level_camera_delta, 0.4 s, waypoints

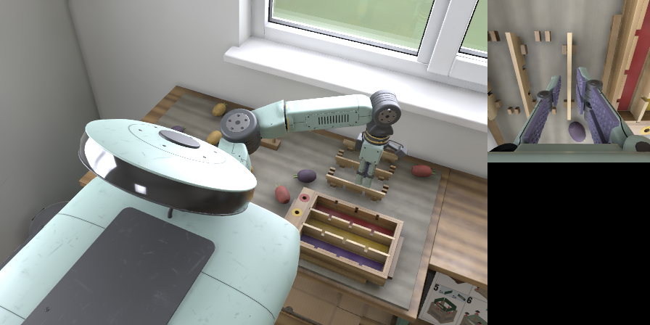R 349 934 888, 0 100 -1, -44 -1 -90, 24. Base. Camera 1014, 0 70 71, 100 0 0

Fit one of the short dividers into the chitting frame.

R484523507500500500500 B500500500
